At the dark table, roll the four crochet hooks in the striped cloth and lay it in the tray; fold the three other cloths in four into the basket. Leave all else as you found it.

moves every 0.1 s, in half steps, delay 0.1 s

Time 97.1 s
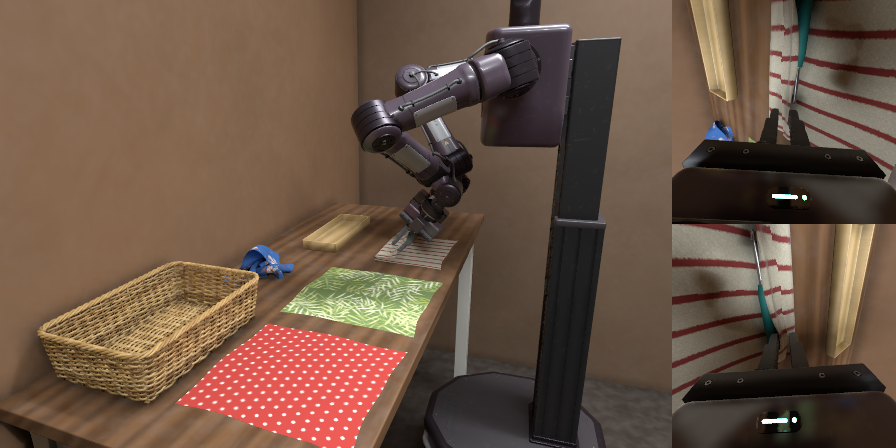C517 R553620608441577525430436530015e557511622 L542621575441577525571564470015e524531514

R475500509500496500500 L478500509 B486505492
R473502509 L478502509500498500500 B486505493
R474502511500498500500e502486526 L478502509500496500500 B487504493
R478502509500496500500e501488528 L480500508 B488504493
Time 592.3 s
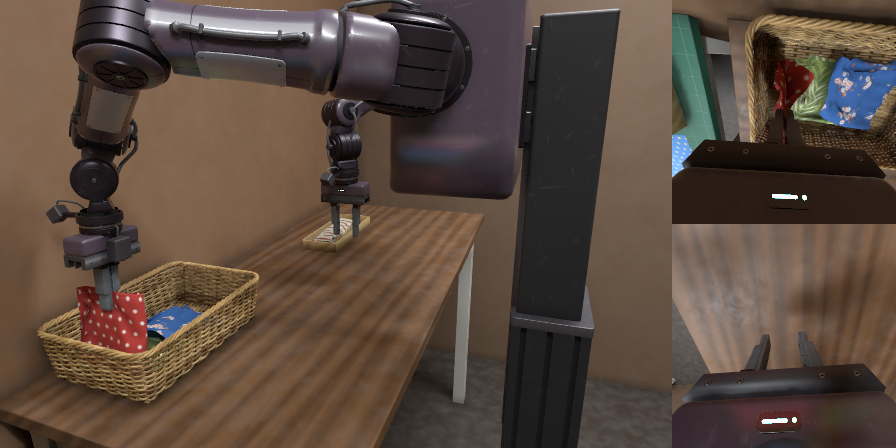C517 R506598535500600500408500539039e562498572 L405595434497600493538507592003e448493386

L512524524492500503500
L512522524492500503500
L512522524494500503500
L512522524494500503500
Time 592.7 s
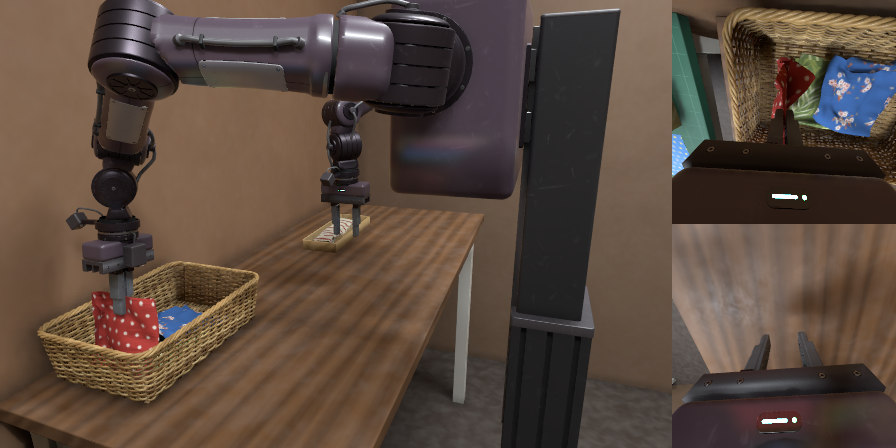C517 R506598535500600500408500539039e562498572 L408601440495599487538514591003e448497395

L512524524494500503500
L513524523494500503500
L511524522494500503500
L510524521494500503500
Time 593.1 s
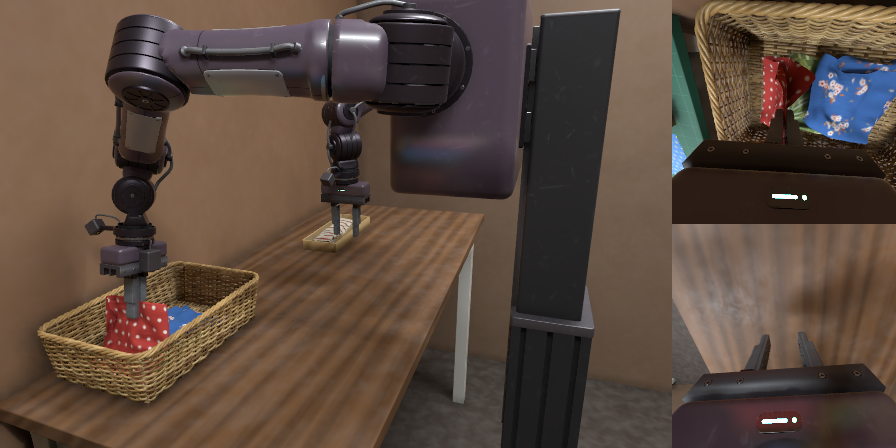C517 R506598535500600500408500539039e562498572 L410605446493598483538519591003e448500403

L509522518494500503500
L510520516494500503500
L507514513
L505510507497500501500
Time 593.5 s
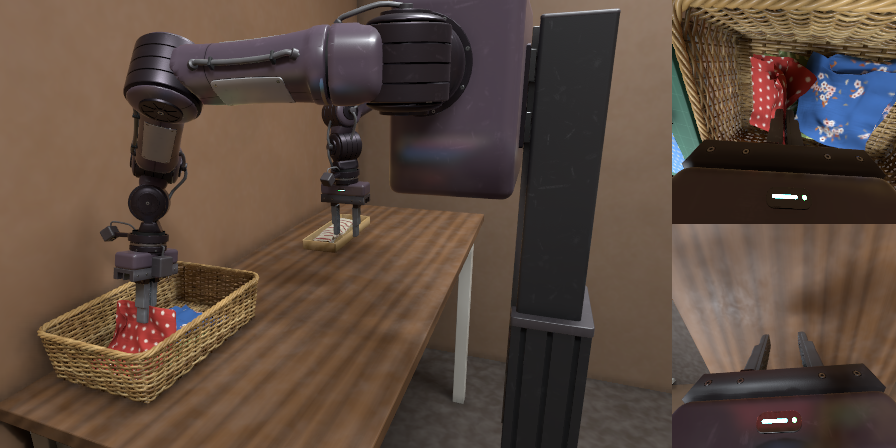C517 R506598535500600500408500539039e562498572 L412610450490597478537524590003e450505411

L504506502
hold
hold
hold
hold
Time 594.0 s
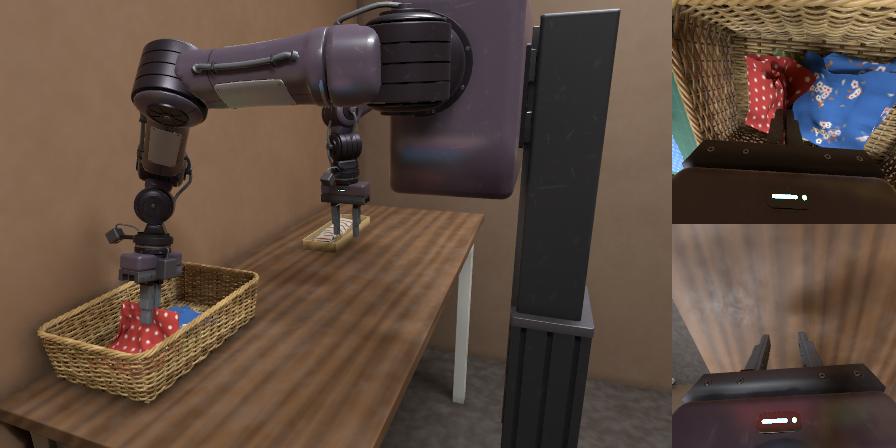C517 R506598535500600500408500539039e562498572 L412612451490597476537526589003e450506413

L504504502
L504508505497500501500
L506512510496500503500
L507514513497500501510
L506514510500500500505
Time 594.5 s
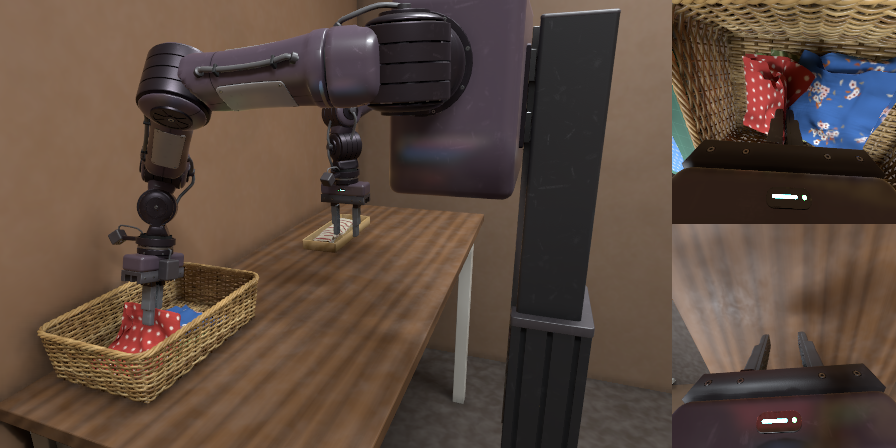C517 R506598535500600500408500539039e562498572 L413613453489596475537527589003e451507416

L505510507505500498515
L503504504511500497500
L504500502516500495526e490486468
L504500502517500493500
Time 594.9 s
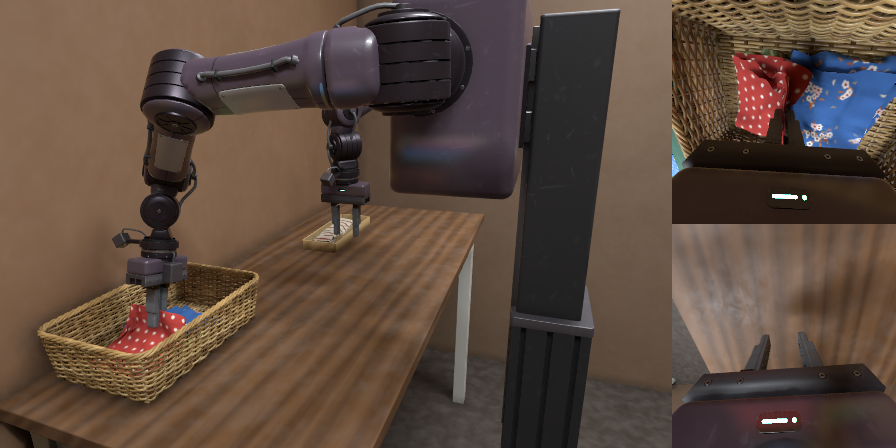C517 R506598535500600500408500539039e562498572 L414615455491597478537524590006e451509415

L504500505518500491526
L506502510517500493500
L507500513513500496500
L509500518509500496500
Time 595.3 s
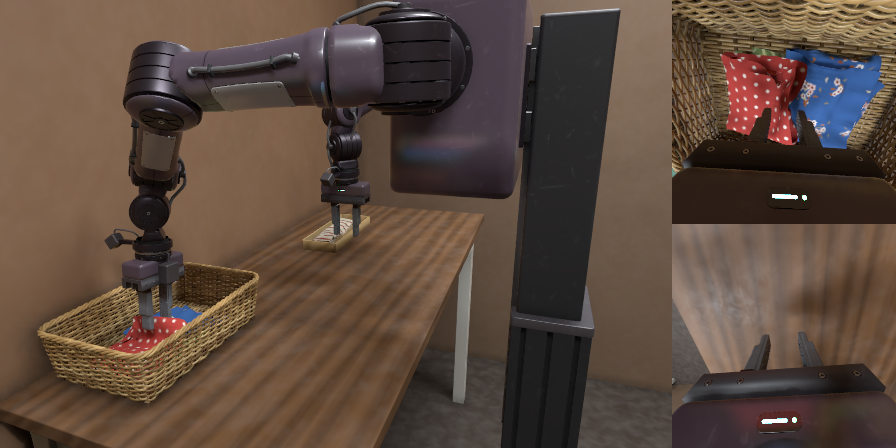C517 R506598535500600500408500539039e562498572 L415615456496600491538510592036e449507408

L513502523506500497500
L514502525505500498500
L512500524505500498500
L510494521505500498500
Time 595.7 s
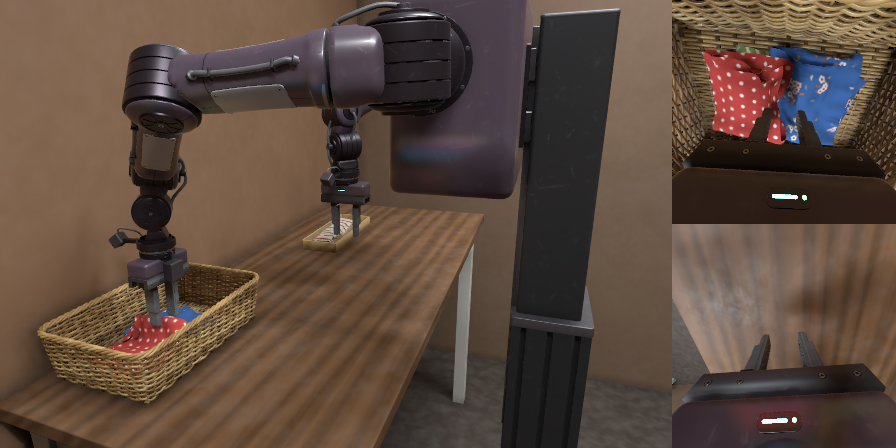C517 R506598535500600500408500539039e562498572 L417615461499600497539503592036e449508408

L508486515505500498500
L507470508
L507456499500500500503
L508444489
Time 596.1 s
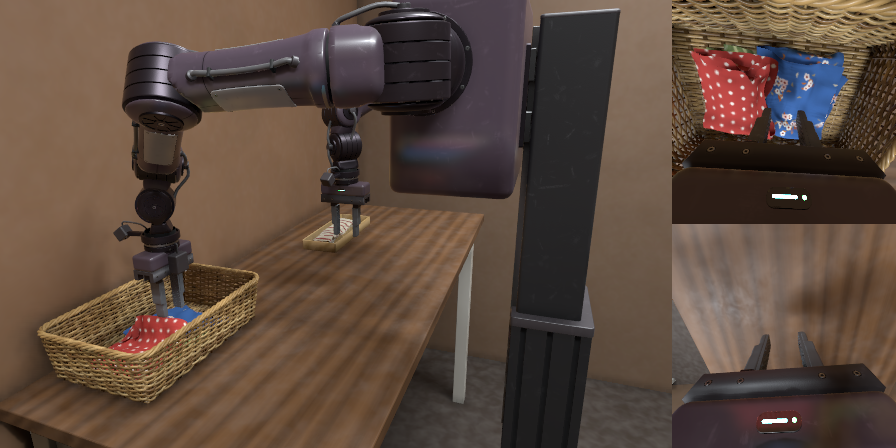C517 R506598535500600500408500539039e562498572 L418611465500600500539500592036e449506407

L508434480e493454465
L510430476e497450462
L510432476
L509446482
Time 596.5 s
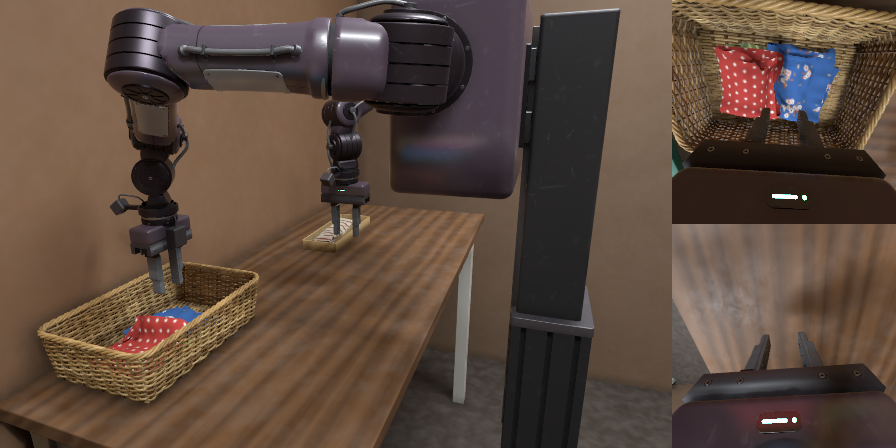C517 R506598535500600500408500539039e562498572 L420597462500600500539500592039e448497400

L505462487
L504480493
hold
hold
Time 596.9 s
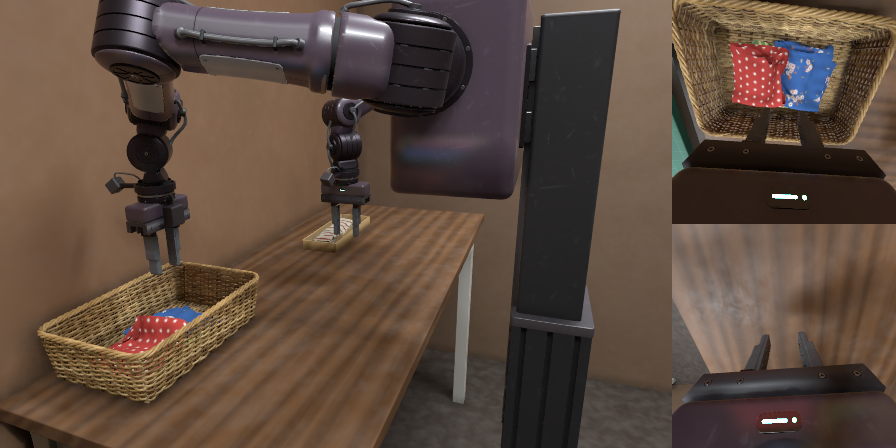C517 R506598535500600500408500539039e562498572 L421588459500600500539500592039e448492395

hold
R503496499500500500505 L510498494500500500506
R503492499500500500516 L522494489500500500517
R505484498 L536488483
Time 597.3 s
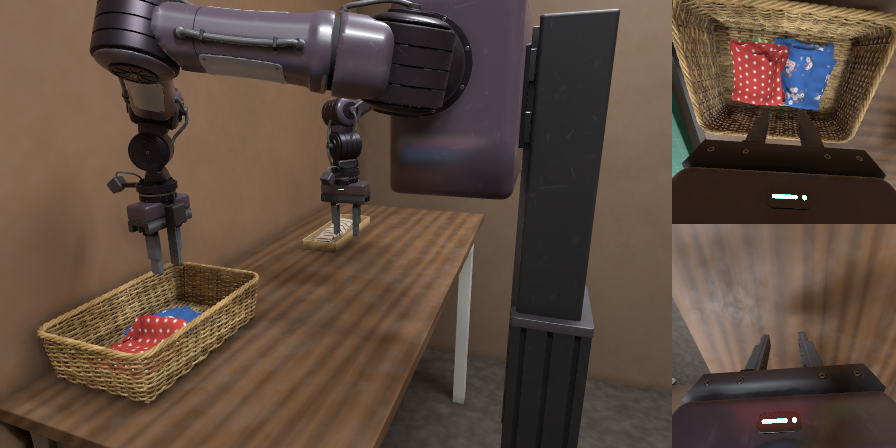C517 R506597535500600500408500539039e562498572 L423587458500600500539500592039e448492395

R508478497500500500527 L550484478502500501530
R506474497 L558482476e504486462
R505472498500500500513 L561482473500500500536e506482463
R505472498 L561482473
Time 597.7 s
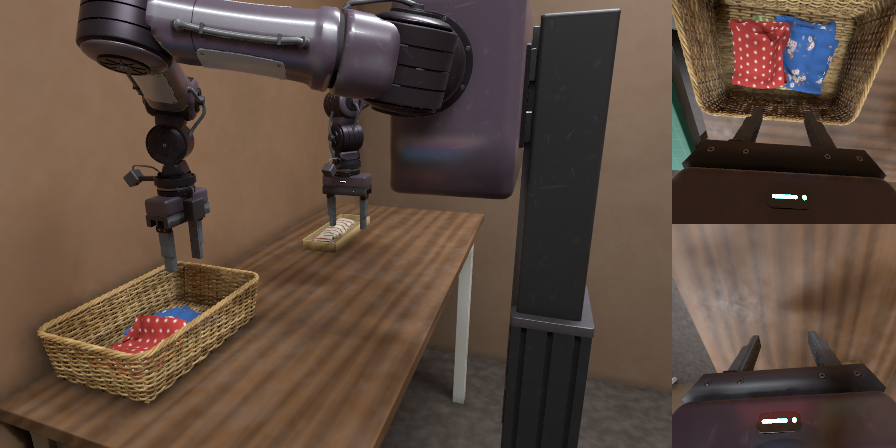C517 R507592535500600500408500539076e564497572 L433583454499600500539500592067e449490387

R507474499500500500512 L562482476499500497519
R507472499 L560480475e508486472
R507472499500500500512 L560480475500500500512e511470479
R507474499 L560482475e511472479
